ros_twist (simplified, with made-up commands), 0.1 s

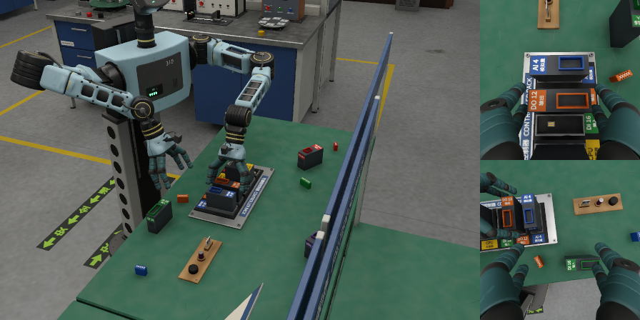R 450 -237 158, 39 11 -92, 26 -96 0, 102, tips 19 -60 131, 19 59 131, -19 59 131, -19 -59 131. L 518 -81 75, 18 -45 -87, -93 -36 -1, 99, tips 18 58 131, 19 -57 131, -19 -58 131, -19 58 131. Base. Camera 1375 -932 939, -58 61 -54, 73 68 -1

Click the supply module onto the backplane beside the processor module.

right_twist: {linear: {x: 0.000, y: 0.000, z: 0.000}, angular: {x: 0.00, y: 0.00, z: 0.00}}
right_gripper: {position: 0.103}
right_thumb: {thumb_x: 0.000, thumb_y: 0.000, thumb_z: 0.000}
right_index: {index_x: 0.000, index_y: 0.000, index_z: 0.000}
right_middle: {middle_x: 0.000, middle_y: 0.000, middle_z: 0.000}
right_ring: {ring_x: 0.000, ring_y: 0.000, ring_z: 0.000}
left_twist: {linear: {x: 0.008, y: 0.057, z: 0.155}, angular: {x: 0.00, y: 0.00, z: 0.17}}
left_gripper: {position: 0.100}
left_thumb: {thumb_x: 0.000, thumb_y: 0.012, thumb_z: -0.004}
left_index: {index_x: 0.000, index_y: -0.010, index_z: 0.000}
left_middle: {middle_x: 0.000, middle_y: -0.010, middle_z: 0.000}
left_ring: {ring_x: 0.000, ring_y: 0.000, ring_z: 0.000}
cmd_vel: {linear: {x: 0.000, y: 0.000}, angular: {z: 0.00}}
